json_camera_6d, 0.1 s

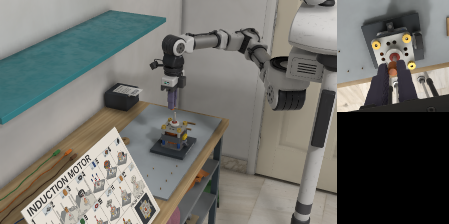R 14 -27 1636, -2 89 45, 39 -41 83, 13. Base. Camera 1733, 2 -89 -46
{"arm": {"position": [0.014, -0.027, 1.636], "rotation": [-0.921, -0.192, 0.338, 0.388, -0.407, 0.827], "gripper": 0.013}, "base": [0.000, 0.000, 0.000]}

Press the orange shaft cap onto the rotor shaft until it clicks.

{"arm": {"position": [0.017, -0.027, 1.636], "rotation": [-0.921, -0.193, 0.339, 0.389, -0.407, 0.826], "gripper": 0.000}, "base": [0.000, 0.000, 0.000]}
